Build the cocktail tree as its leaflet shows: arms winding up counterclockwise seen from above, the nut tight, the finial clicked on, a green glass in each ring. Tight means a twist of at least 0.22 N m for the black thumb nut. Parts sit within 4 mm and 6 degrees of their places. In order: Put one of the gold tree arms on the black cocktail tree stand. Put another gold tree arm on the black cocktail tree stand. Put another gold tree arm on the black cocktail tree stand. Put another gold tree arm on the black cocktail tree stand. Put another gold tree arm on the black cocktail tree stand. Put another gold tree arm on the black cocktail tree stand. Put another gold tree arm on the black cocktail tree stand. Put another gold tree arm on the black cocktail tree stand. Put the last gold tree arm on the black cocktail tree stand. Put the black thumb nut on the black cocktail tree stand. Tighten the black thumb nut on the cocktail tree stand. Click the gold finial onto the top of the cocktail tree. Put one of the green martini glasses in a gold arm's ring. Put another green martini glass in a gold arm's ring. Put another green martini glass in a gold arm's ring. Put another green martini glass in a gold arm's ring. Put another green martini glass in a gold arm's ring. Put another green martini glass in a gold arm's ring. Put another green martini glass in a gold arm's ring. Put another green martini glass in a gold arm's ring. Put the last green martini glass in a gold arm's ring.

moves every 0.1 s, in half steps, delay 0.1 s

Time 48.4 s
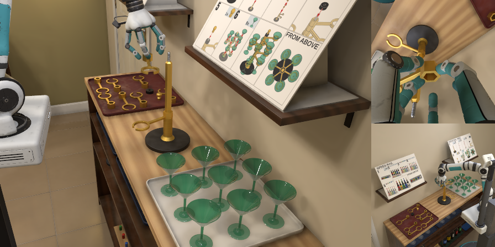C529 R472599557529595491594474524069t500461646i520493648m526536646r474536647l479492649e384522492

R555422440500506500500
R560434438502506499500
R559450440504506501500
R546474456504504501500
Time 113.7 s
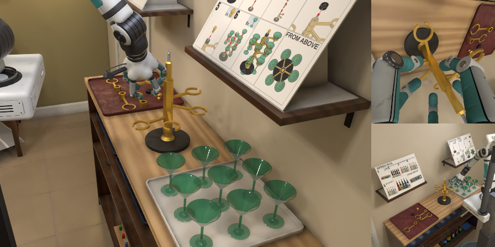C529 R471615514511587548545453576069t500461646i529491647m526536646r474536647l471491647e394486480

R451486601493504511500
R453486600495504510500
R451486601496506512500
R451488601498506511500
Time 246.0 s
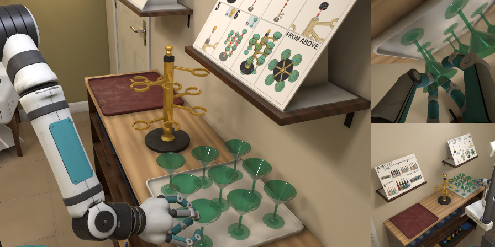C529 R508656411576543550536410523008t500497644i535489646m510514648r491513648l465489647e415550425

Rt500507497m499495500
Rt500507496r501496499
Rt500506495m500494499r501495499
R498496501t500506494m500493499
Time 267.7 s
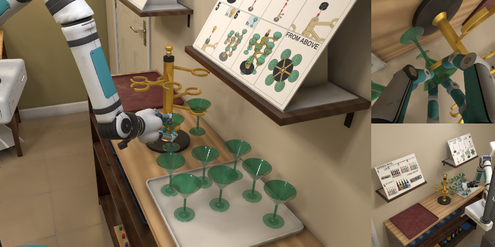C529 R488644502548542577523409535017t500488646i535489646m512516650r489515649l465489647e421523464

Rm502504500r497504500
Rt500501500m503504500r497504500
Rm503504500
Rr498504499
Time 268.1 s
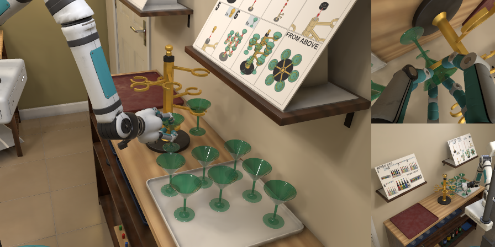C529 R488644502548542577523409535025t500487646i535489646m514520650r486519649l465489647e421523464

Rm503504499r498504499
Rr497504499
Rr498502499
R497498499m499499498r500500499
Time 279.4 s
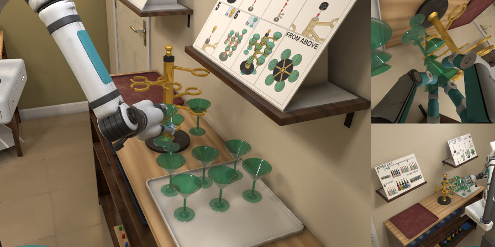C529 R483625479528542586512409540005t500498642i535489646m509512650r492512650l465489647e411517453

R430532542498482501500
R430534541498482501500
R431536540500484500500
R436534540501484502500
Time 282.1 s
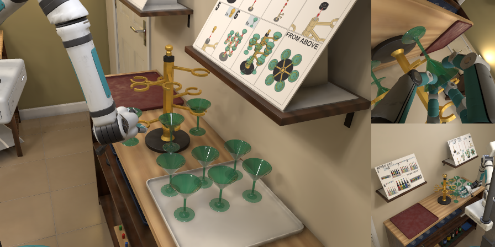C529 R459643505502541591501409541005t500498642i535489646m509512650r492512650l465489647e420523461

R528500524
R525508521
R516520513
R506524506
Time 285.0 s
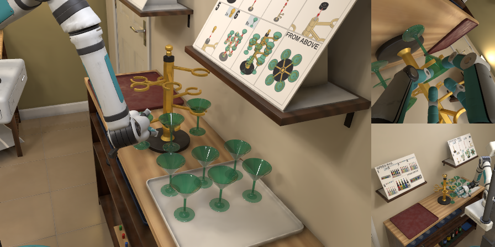C529 R466647507503542591500409542030t500488647i535489646m516523647r484523646l465489647e424528462

R499482468
R498490484
R498496494
hold
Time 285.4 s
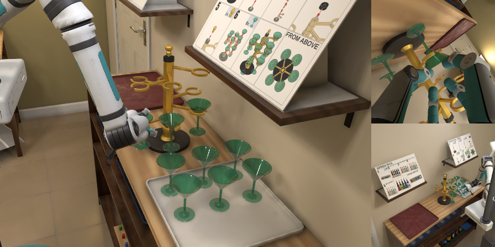C529 R466643500503542591500409542030t500488647i535489646m516523647r484523646l465489647e421525459

hold
Rt500506499i513496501m495493501r505493501l488496500
Ri515495502l486496501
Ri515495501m495493500r505493500l486496501
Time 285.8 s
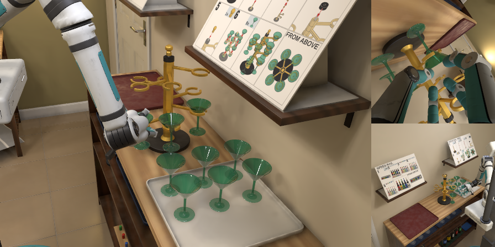C529 R466643499503542591500409542024t500491646i541487647m515521647r485520647l460487647e421526458

Ri513496499l486495500
Ri510497499l489496499
hold
hold
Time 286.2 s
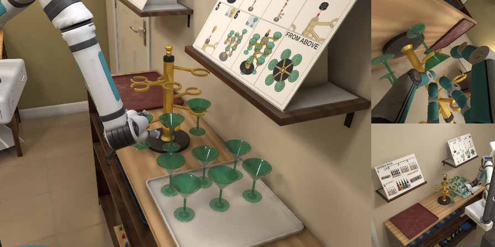C529 R466643499503542591500409542013t500494646i556482647m511516647r489515647l444482647e421526458

hold
hold
R502494499493504505500
R508488497486508509500
R511484496481512513500
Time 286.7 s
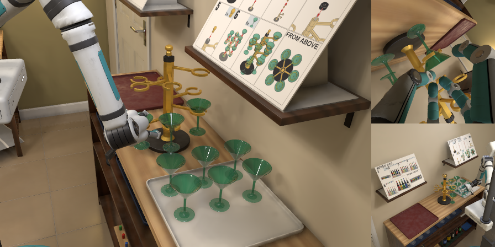C529 R466643499503544590502410544013t500493646i558481647m511515647r489515647l442481647e420525459

R513482495478516516500
R514482497475520518500
R514482497475522518500
R515482495476522515500
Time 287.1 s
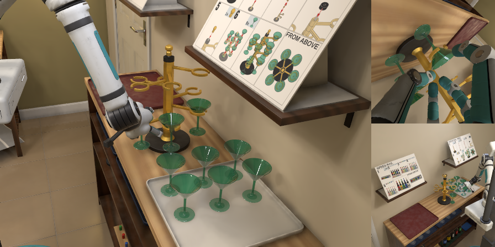C529 R470640498507558581519419556013t500494646i558481647m511515647r489515647l442481647e414516464

R515482495476522515500
R513482495475522513500
R513484495477524513500
R512486493477526513500
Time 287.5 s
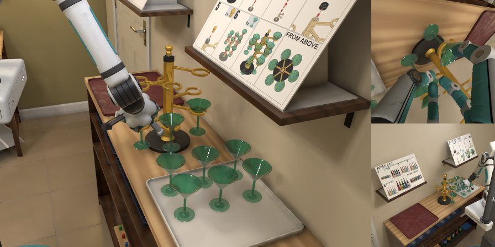C529 R473637497512573567538434565013t500494646i558481647m511515647r489515647l442481647e407509469

R512488493476526511500
R511488494476526509500
R511488494477526508500
R508490493479528508500
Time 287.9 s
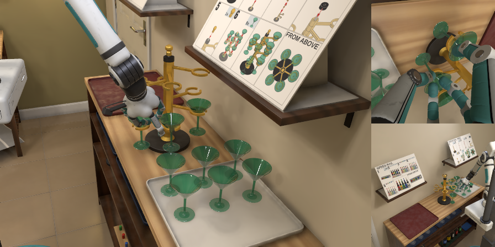C529 R477635495517585550556450566013t500494646i558481647m511515647r489515647l442481647e401503475

R507494491479528506500
R507496491478530504500
R507496491480532503500
R507496489482532502500
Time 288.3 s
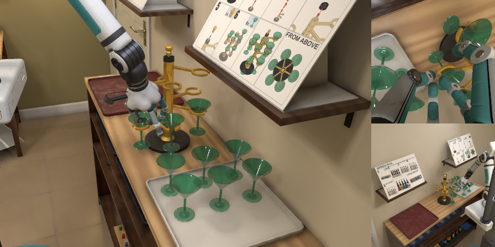C529 R479634493522592531572463559013t500494646i558481647m511515647r489515647l442481647e397500479

R506498487484532502500
R503498486485534499500
R503498484486534497500
R503500484488534496500
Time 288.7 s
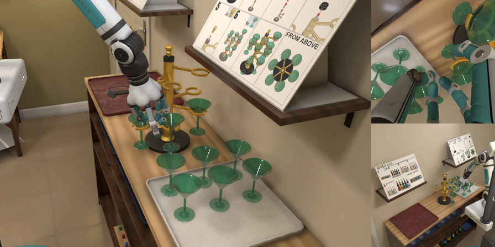C529 R481633490526596513585471544013t500494646i558481647m511515647r489515647l442481647e394499482

R504500482492532495500
R502502482494530494500
R500502483493530492500
R501502485493530492500
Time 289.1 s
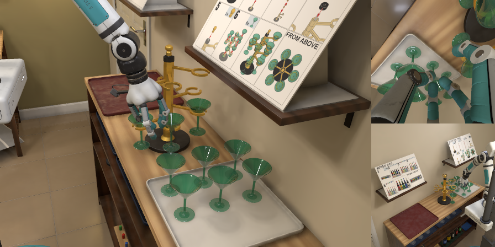C529 R482634486531595499592470524013t500494646i558481647m511515647r489515647l442481647e394499484

R502502487495528491500
R502504487497526491500
R502504487497524491500
R502504487497524491500
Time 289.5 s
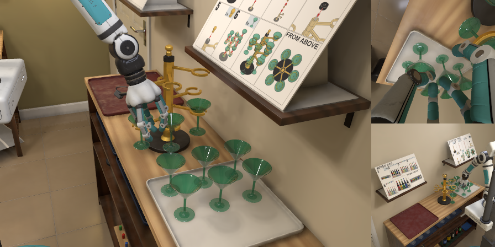C529 R483635483536592488593464506013t500494646i558481647m511515647r489515647l442481647e394499486

R500504487496524489500
R500506489497522486500
R502506489499522485500
R502508489499524485500
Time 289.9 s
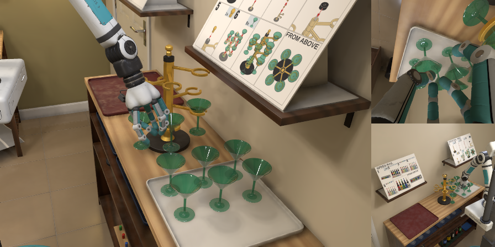C529 R484636480541589479590457492013t500494646i558481647m511515647r489515647l442481647e395500487

R502508489499524485500
R502510487500524483500
R502512487501524480500
R502512487501526478500
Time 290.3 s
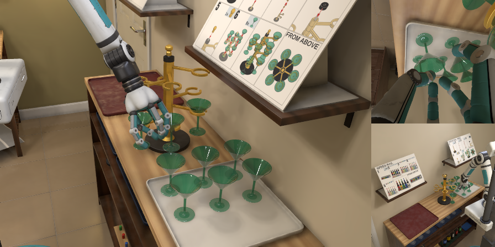C529 R485638477546584471581447477013t500494646i558481647m511515647r489515647l442481647e398501488

R503514484502528476500
R510516481501526474500
R516516479502524476500
R522512477503514486500
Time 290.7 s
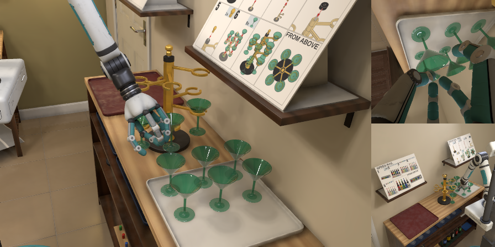C529 R486642474554575462565434462013t500494646i558481647m511515647r489515647l442481647e404505491

R522508477
R513502484499500498500
hold
hold
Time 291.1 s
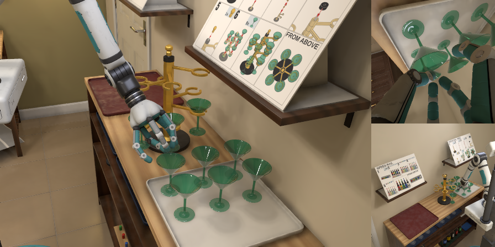C529 R491644470556572459558431457013t500494646i558481647m511515647r489515647l442481647e408508490

hold
R510506492503502503500
R520516484505502507500
R523522481507500508500
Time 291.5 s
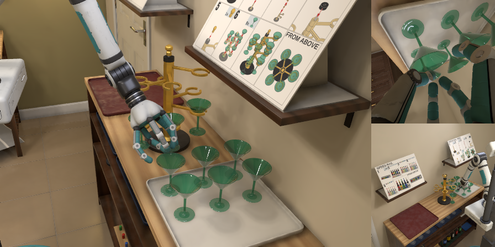C529 R492644470555573459558431457013t500494646i558481647m511515647r489515647l442481647e409509489

R521522482508500510500
R515520484509500512500
R511518490508500510500
R504510494506500506500
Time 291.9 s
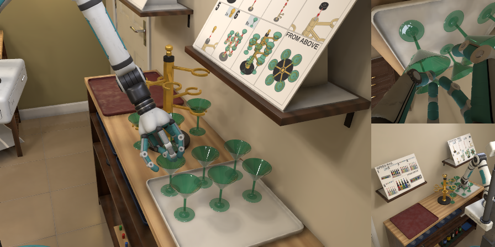C529 R496650466549579463563439453013t500494646i558481647m511515647r489515647l442481647e413512486

hold
R497498499500500500500
hold
Ri494502500l506502500
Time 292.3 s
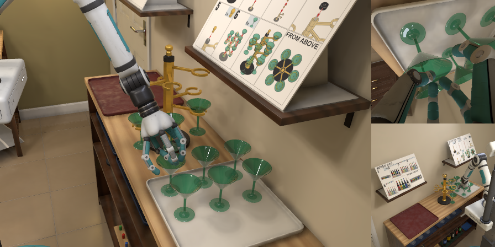C529 R497651465547581465565442451013t500494646i558481647m511515647r489515647l442481647e414513485

hold
Ri494502500
Ri495502500l505502500
Ri495502500l505502500
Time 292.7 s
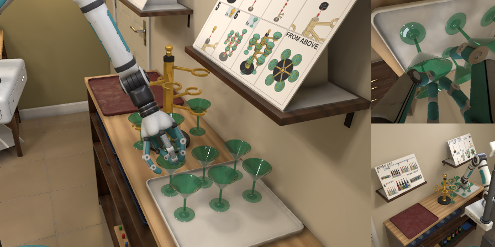C529 R497651465547581465565442451013t500494646i553483647m511515647r489515647l447483647e414513485

Ri495501500
Ri495501500l504501500
Ri495501500l504501500
Ri496502500l504501500
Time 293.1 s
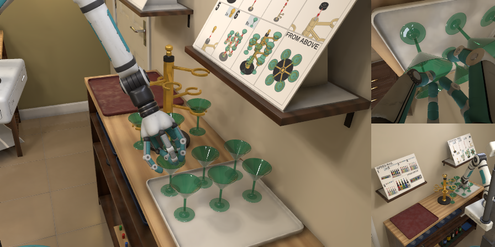C529 R497651465547581465565442451013t500494646i546485647m511515647r489515647l453485647e414513485

Ri495502500l504501500
Ri495502499
Ri494501499
Ri494501499
R497496499i494500499
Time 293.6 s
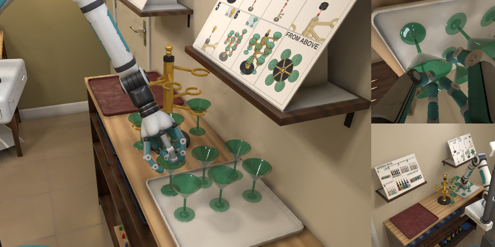C529 R497651465547581465565442451013t500494646i545486647m511515647r489515647l453485647e414513485

R493488498i494500499
R485480495
R472480487
R461486480
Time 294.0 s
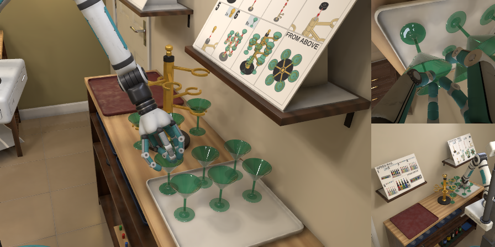C529 R495649465547581465565441451013t500494646i544485647m511515647r489515647l453485647e412511485

R463490481
R472494487
R483496494
hold
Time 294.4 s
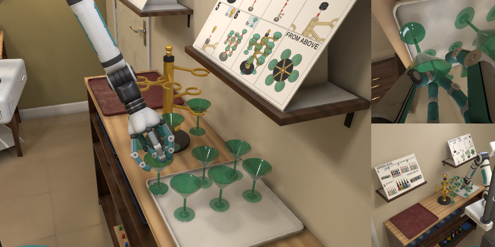C529 R488647462547581465565441451013t500494646i544485647m511515647r489515647l452485647e408508483

hold
hold
R493482505
R486462514499498498500
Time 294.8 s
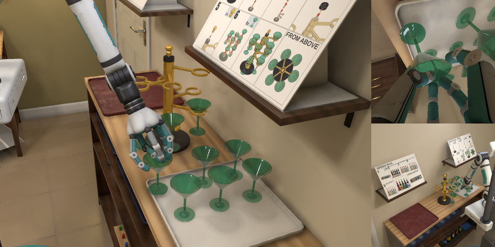C529 R488647462547581465565442451013t500494646i544485647m511515647r489515647l452485647e408508483

R477442525499496496500
R473430531499494496500
R472420534499494498500
R471418538499494498500
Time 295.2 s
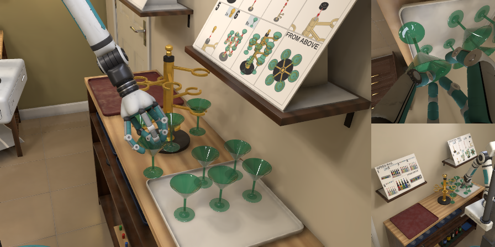C529 R483633468550580466565439454013t500494646i544485647m511515647r489515647l452485647e397500485

R470418541499494498500
R471418543499494498500
R471418544499496498500
R472420546499496498500
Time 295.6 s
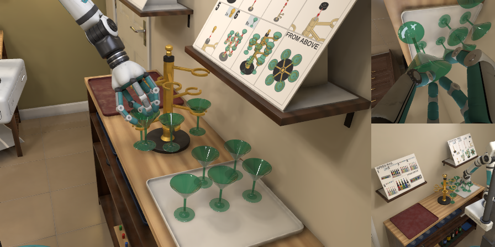C529 R477615477553578468566438458013t500494646i544485647m511515647r489515647l452485647e377493486

R473422548500494500500
R476424551500494500500
R478426557501496502500
R480428561501496502500
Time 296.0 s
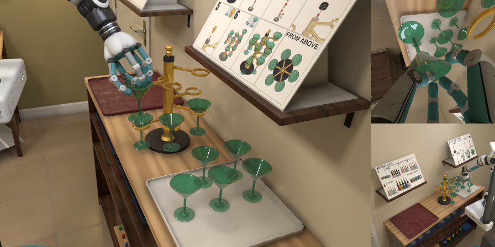C529 R472598489555578469567437460013t500494646i543485647m511515647r489515647l452485647e360490485

R483434566501494504500
R487440571500496506500
R493450579501496508500
R499460585503496509500
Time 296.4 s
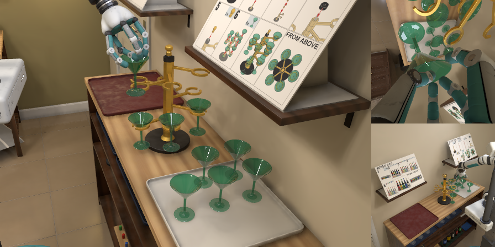C529 R468585504553580471570439463013t500494646i543485647m511515647r489515647l453485647e352489482

R507472589503498509500
R512484591504498511500
R518492591506498511500
R522494590507500508500
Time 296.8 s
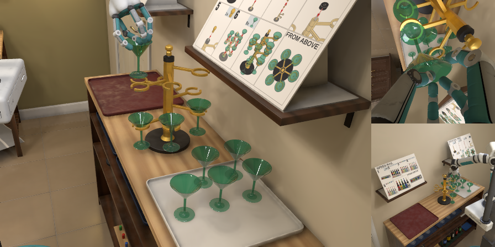C529 R470580525548584474575446463013t500494646i543485647m511515647r489515647l453485647e360490487

R528498588506500506500
R535502585508500504500
R542506580509500501500
R547510577510502498500
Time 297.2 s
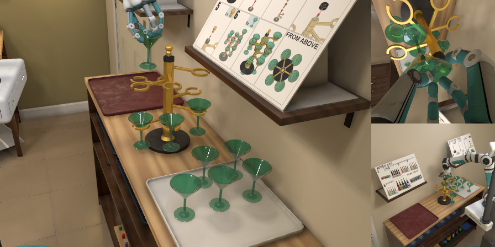C529 R477580545544587478577451460013t500494646i543485647m511515647r489515647l453485647e372492497

R549514571509502497500
R554518567509502495500
R557524564508504493500
R556532560508504493500
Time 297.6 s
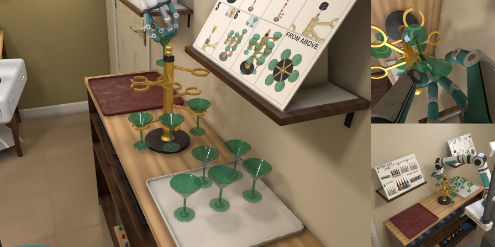C529 R489584561545587482575452455013t500494646i543485647m511515647r489515647l453485647e384499508

R553546553505504496500
R552558543501506497500
R544572529498508501500
R534580511496510501500
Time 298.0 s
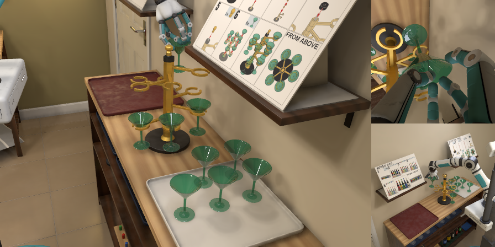C529 R501596573546587482572451451013t500494646i543485647m511515647r489515647l453485647e397509519

R525582497492510503500
R519578489491508503500
R517568483492506503500
R518554479494506502500
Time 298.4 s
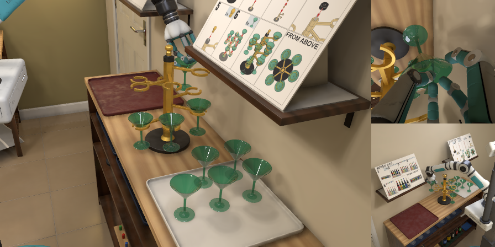C529 R507615572541587473570451449013t500494646i543485647m511515647r489515647l453485647e406522527

R518528472496504501500
R517508470
R510496479
hold
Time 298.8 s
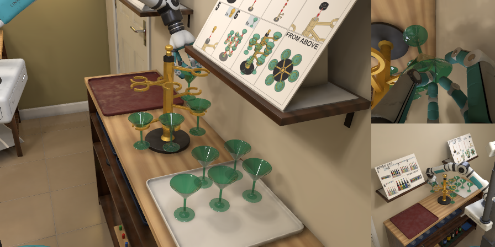C529 R511620567540587470569450448013t500494646i543485647m511515647r489515647l453485647e411527528

hold
hold
R512498493
R526498489
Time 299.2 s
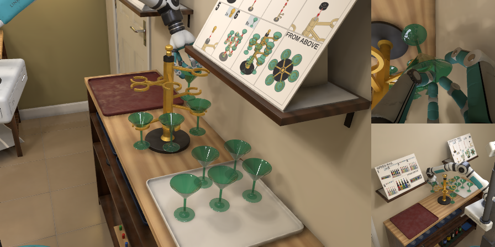C529 R511620567540587470569450448013t500494646i543485647m511515647r489515647l453485647e411527527

R534498483
R536498481498498501500
R525498476
R513498472500500500500
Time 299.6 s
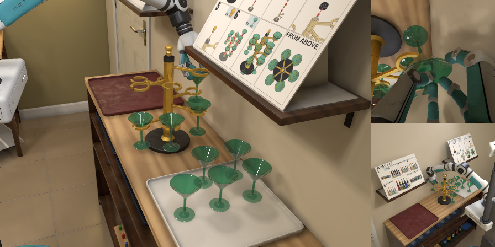C529 R519621564540587470570450449013t500494646i543485647m511515647r489515647l453485647e415531527

R495496468
R478498470
R471504472
R472512476
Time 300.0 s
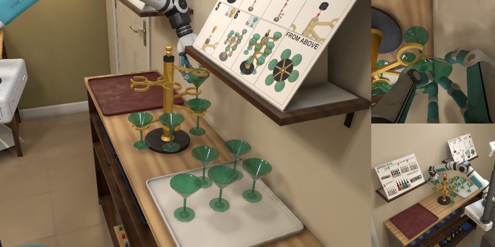C529 R517621558540587470570450449013t500494646i543485647m511515647r489515647l453485647e414528524

R484518485
R494520494
R497514499
hold
